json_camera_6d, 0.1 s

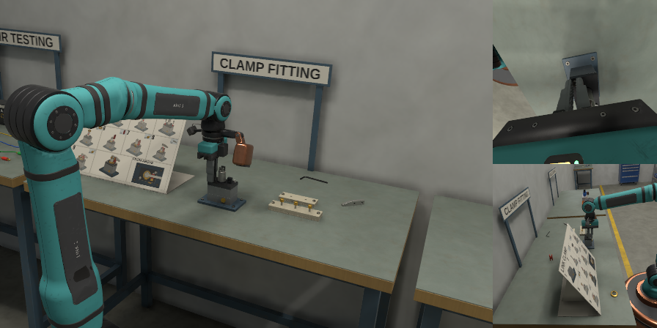R -107 41 1468, -6 94 34, 38 -29 88, 8. Camera 1482, 5 -94 -34
{"arm": {"position": [-0.107, 0.041, 1.468], "rotation": [-0.922, -0.177, 0.344, 0.382, -0.291, 0.877], "gripper": 0.008}}

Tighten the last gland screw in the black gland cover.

{"arm": {"position": [-0.107, 0.041, 1.468], "rotation": [-0.922, -0.177, 0.343, 0.382, -0.290, 0.877], "gripper": 0.023}}
